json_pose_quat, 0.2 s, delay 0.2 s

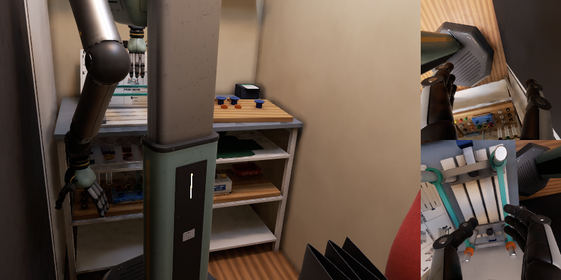R 439 -146 1023, 1 0 -100, -88 48 -1, 49, tips 0 -33 145, 23 31 146, 0 33 146, -23 31 146. L 75 251 671, 0 2 -100, 66 75 1, 126, tips 0 76 145, 23 -74 147, 0 -74 147, -23 -74 147. Base. Camera -929 575 1301, 71 -61 -35, -63 -78 6
{"right": {"position": [0.439, -0.146, 1.023], "rotation": [0.004, -0.509, 0.860, -0.002], "gripper": 0.049, "thumb": [0.000, -0.033, 0.145], "index": [0.023, 0.031, 0.146], "middle": [0.000, 0.033, 0.146], "ring": [-0.023, 0.031, 0.146]}, "left": {"position": [0.075, 0.251, 0.671], "rotation": [0.006, -0.355, -0.935, -0.010], "gripper": 0.126, "thumb": [0.000, 0.076, 0.145], "index": [0.023, -0.074, 0.147], "middle": [0.000, -0.074, 0.147], "ring": [-0.023, -0.074, 0.147]}, "base": [0.000, 0.000, 0.000]}

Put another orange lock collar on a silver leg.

{"right": {"position": [0.419, -0.268, 1.007], "rotation": [0.001, -0.404, 0.915, -0.003], "gripper": 0.048, "index": [0.023, 0.032, 0.146], "middle": [0.000, 0.032, 0.146], "ring": [-0.023, 0.032, 0.146]}}
